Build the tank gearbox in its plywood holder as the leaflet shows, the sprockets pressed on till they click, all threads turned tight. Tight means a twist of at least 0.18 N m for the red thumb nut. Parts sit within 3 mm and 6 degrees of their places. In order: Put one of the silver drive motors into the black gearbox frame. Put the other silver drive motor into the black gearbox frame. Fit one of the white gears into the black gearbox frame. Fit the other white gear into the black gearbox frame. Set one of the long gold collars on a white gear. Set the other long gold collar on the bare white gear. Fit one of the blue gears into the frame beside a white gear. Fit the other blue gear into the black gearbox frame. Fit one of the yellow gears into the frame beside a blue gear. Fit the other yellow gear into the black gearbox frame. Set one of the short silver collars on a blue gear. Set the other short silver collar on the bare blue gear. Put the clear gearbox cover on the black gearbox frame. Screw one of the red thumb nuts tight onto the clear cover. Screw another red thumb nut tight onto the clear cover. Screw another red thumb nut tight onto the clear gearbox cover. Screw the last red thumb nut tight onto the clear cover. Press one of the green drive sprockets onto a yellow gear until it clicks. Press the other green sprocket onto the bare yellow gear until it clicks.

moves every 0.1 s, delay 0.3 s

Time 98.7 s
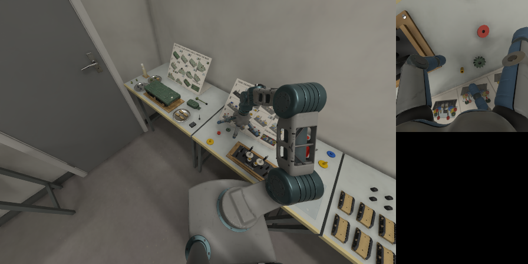C555 R563674378500600499537500593075t500440658i624500638m500534658r376500638e572564323

Rt500509499i497500502m500494496r503500502
Rt500511500i500500499m500496500r501500500
Rt500512500i501500499m500496501r500500499
Rt500512500r498500499
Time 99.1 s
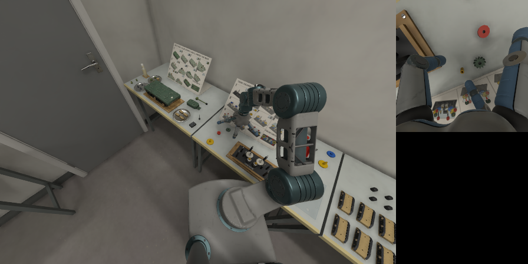C555 R563675378500600500536500593060t500444657i623500639m500523657r376500638e572564323

Rt500512500
Rt500512500m500499500
Rt500512500
Rt500512500
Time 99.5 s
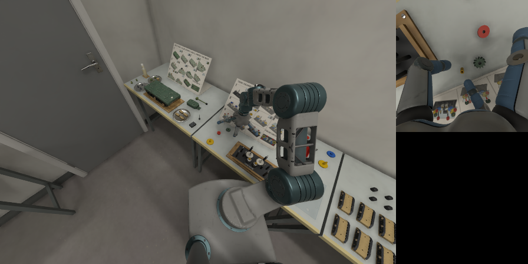C555 R563674378500600500536500593041t500459657i624500638m500519658r376500638e572564323

Rt500512500
Rt500511500
Rt500501499i499500501m500495498r501500501
Rt500503498i497500503m500491496r503500503
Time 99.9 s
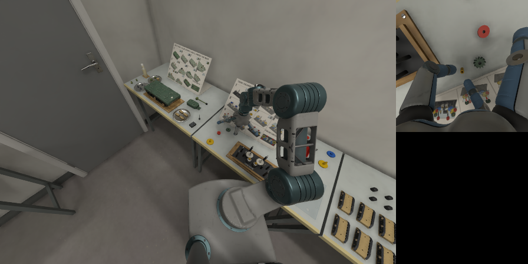C555 R563674378500600500536500593026t500474657i624500638m500519658r376500638e572564323

Rt500502499i500500501m500498499r501500500
Rt500506499i498500502m500497498r501500501
Rt500507498i493500505m500495497r504500504
Ri493500506r507500506
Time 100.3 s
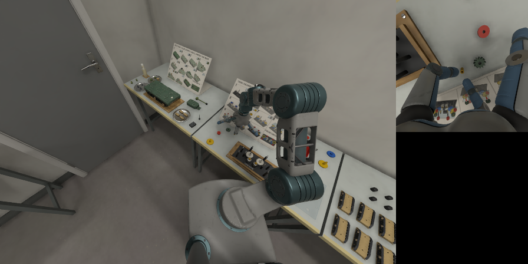C555 R563674378500600500536500593015t500479656i623500639m500513655r378500640e572564323

Rt500502499i493500505m500496498r507500506
Rt500495502i506500495m500506503r496500496
R500504500t500496503m500510505r495500495
R500511500
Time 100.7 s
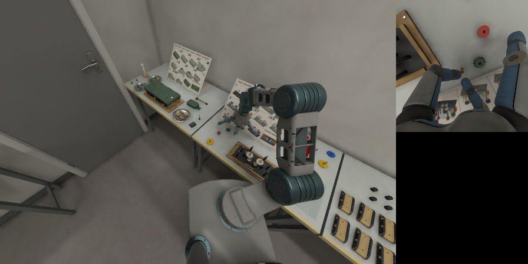C555 R563674378500600500536500593005t500485654i617500644m500509653r382500643e572564323

R500517500r496500497
R500520500
R500518500
R500514500
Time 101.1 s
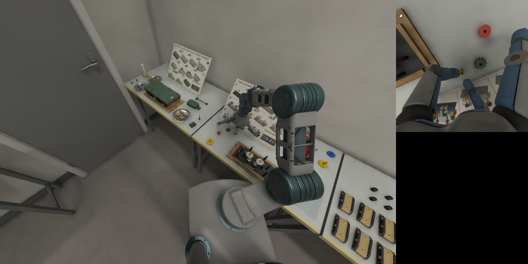C555 R563678378500600500536500593017t500481657i623500639m500518657r378500639e571566324

R500508500t500505500m500495500
hold
Rt500505500m500495500
Rt500505500m500495500
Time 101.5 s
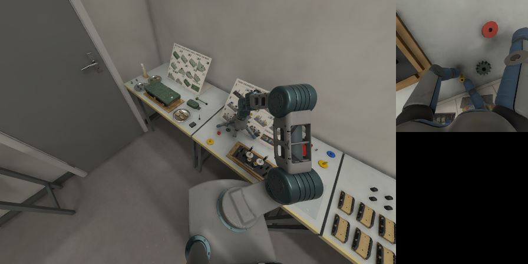C555 R563684378500600500536500593018t500481657i624500638m500518658r376500638e571568327

Rt500505500m500495500
Rt500501499m500497498
Rt500504497i496500503m500493495r502500502
Rt500505496i493500506m500490494r507500506
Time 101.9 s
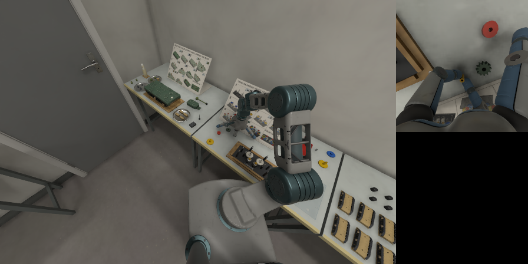C555 R563684378500600500536500593007t500488658i624500638m500513658r376500638e571569327

R501497498m500491495r507500506
R502490496i493500505r507500506
R504481487500496500500i493500505r507500505
R507476473500487500500i493500505r507500505
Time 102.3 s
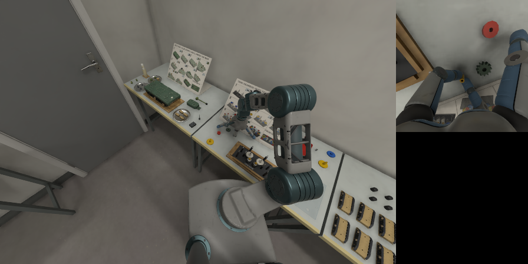C555 R563684378500600500536500593005t500488657i619500642m500512657r379500641e571569327

R511473461500478500500i493500505r507500505
R513472454500473500500i493500505r507500505e511477450
R514471451499470500500i493500504r507500505
R514471450499469500500i493500504
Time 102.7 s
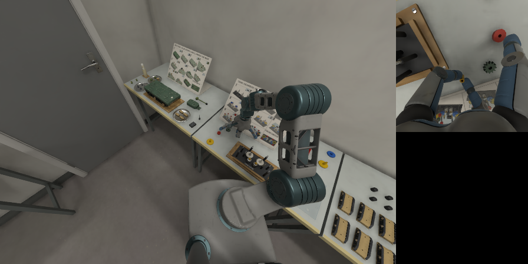C555 R566676370500600500524500597005t500488657i612500648m500512657r388500648e573563320

R514472451499470500500i493500504r502500501
R514474452499471500500i493500504r498500498
R511483459499476500500
R508496470499486500500r501500501
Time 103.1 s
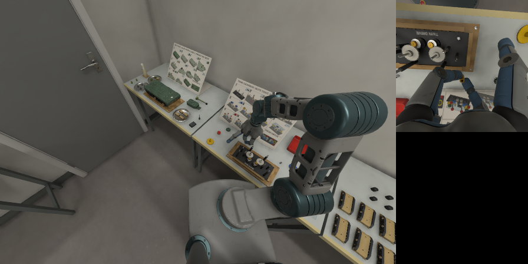C555 R572662348500600501477499597005t500488657i603500653m500512657r395500653e578551292

R505506483r506500503
R502510493499499500500
R500509498499500500500r501500500
R500507500r502500501
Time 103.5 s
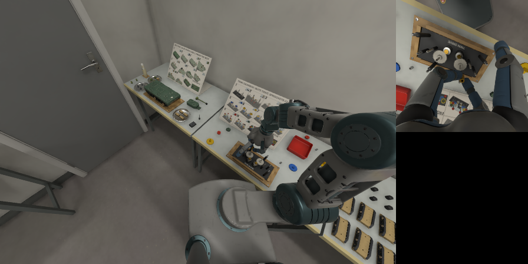C555 R576659335500600501455499589005t500488657i598500656m500512657r395500652e580548279

R500504501m500491496r504500502
hold
hold
hold
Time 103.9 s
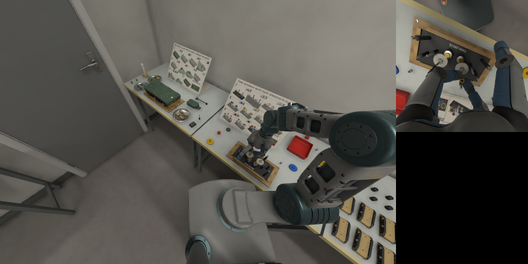C555 R576662334500600500455500589005t500488657i598500656m500512657r399500654e580548281

hold
R500500500
R500501499
R501503499
R501504500
R500504500
R499504500
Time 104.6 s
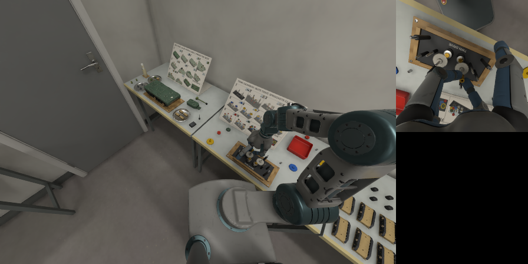C555 R576663334500600500455500589005t500488657i598500656m500512657r402500656e580548281

R500503500
R500503500
hold
R500501500
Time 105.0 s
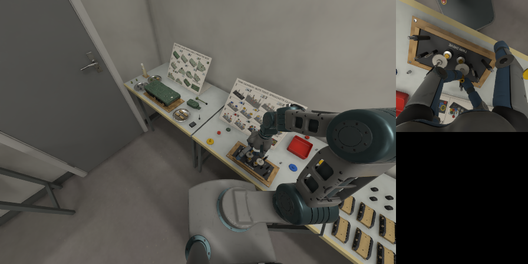C555 R576664334500600500455500589005t500488657i598500656m500512657r402500656e580549283

hold
hold
R500505500
R500510499
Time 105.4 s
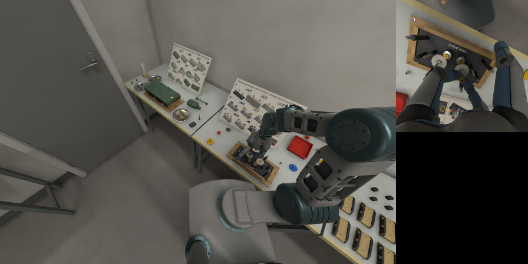C555 R576665334500600500455500589005t500488657i598500656m500512657r402500656e580549283

R500511500
R500509500
R500507500
R500505500t500504499m500493497
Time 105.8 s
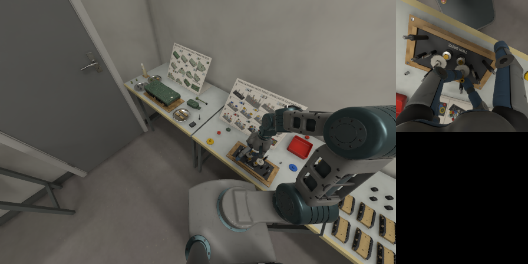C555 R576668334500600500455500589005t500488657i598500656m500512657r402500656e580550286

Rt500501500m500498499
Rt500499500m500501500
Rt500497500m500503500
Rt500497499
